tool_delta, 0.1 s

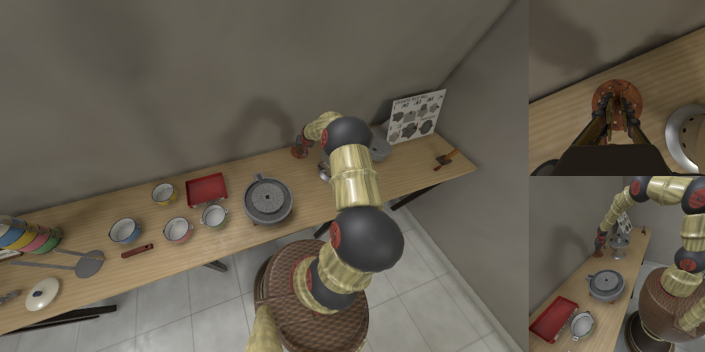R 225 841 731, 3 91 42, 100 0 -8, 13. Head -9 57. Camera 940, 0 85 53, 100 0 0

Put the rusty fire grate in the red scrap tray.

R502469455502500495487
